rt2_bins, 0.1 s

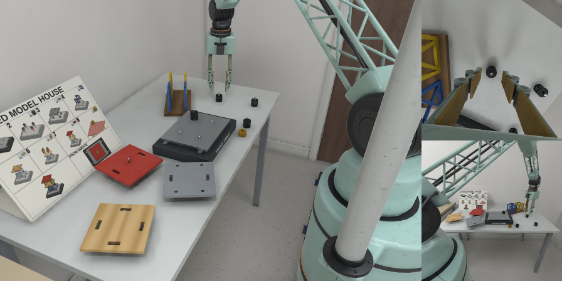R 876 -339 78, 0 0 -100, -70 -71 0, 54. Base. Camera -131 674 722, 60 -57 -55, -69 -73 1

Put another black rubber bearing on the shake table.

0 128 129 121 128 128 128 176 128 128 128
